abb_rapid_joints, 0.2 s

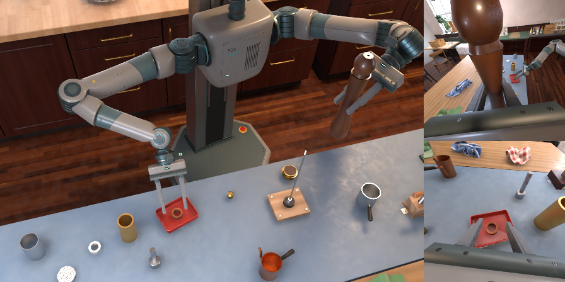R joints 91 91 -106 137 -144 60 -102, 523 -489 49, 68 -14 -72, -25 -97 -5, 66. L joints 109 29 -70 74 130 -66 -30, 677 -2 508, 12 -88 -46, -99 -14 0, 39. Torso joints 598. Base. Camera 1254 -767 1426, -54 31 -79, 46 89 3
T_ROB_R: MoveAbsJ [90.7,91.3,-105.9,136.6,-144.3,60.5,-102.1], vmax, fine, tool0;
T_ROB_R: g_MoveTo 66.5;
T_ROB_L: MoveAbsJ [108.8,29.5,-70.4,74.1,130.2,-66.3,-29.7], vmax, fine, tool0;
T_ROB_L: g_MoveTo 38.7;
Set_torso [597.7];
Set_base [0.0,0.0,0.0];

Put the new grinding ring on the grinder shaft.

T_ROB_R: MoveAbsJ [96.0,102.2,-105.2,137.6,-134.7,56.2,-92.5], vmax, fine, tool0;
T_ROB_L: MoveAbsJ [109.0,29.4,-70.4,74.0,130.2,-66.4,-29.5], vmax, fine, tool0;
T_ROB_L: g_MoveTo 28.1;
Set_torso [596.5];
Set_base [-0.1,0.0,0.0];
